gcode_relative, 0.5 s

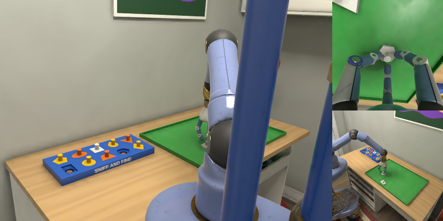R 442 -401 43, 0 0 -100, 34 94 0, 31, tips 0 -23 147, 21 12 147, -21 12 147. Base. Camera -253 523 553, 68 -66 -32, -68 -73 5

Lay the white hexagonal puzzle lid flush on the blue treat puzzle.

G91 G1 X-0.3 Y-0.1 Z-9.7 A0.0 B0.0 C0.0 S0.0
M100 (thumb) 0.0 8.5 -2.1
M100 (index) -7.9 -4.4 -2.4
M100 (middle) 9.1 -5.6 -2.7
